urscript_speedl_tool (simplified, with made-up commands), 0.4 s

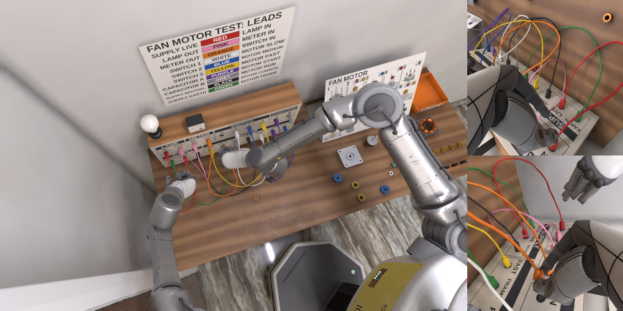R -32 1006 374, -22 67 71, -95 0 -30, 0, tips 17 39 134, 18 62 136, 7 48 68, -11 46 60. L -217 990 266, -54 58 61, -83 -50 -27, 9, tips 15 -32 135, 16 -68 135, 7 -46 77, -11 -43 71. Base. Camera 1187, -1 94 33, 100 1 0

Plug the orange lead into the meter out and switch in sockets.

right: speedl(in_tool([-0.021, 0.000, 0.060, 0.00, 0.00, 0.00]), a=5)
right: rq_move(255)
right: set_thumb([-0.002, -0.022, 0.015])
right: set_index([-0.006, 0.023, 0.017])
right: set_middle([0.000, 0.000, 0.000])
right: set_ring([0.000, 0.000, 0.000])
left: speedl(in_tool([-0.002, -0.002, 0.000, 0.01, 0.01, 0.01]), a=5)
left: rq_move(233)
left: set_thumb([0.000, 0.000, 0.000])
left: set_index([0.000, 0.000, 0.000])
left: set_middle([0.000, 0.000, 0.004])
left: set_ring([0.000, 0.000, 0.000])
set_base([0.000, 0.000, 0.000])
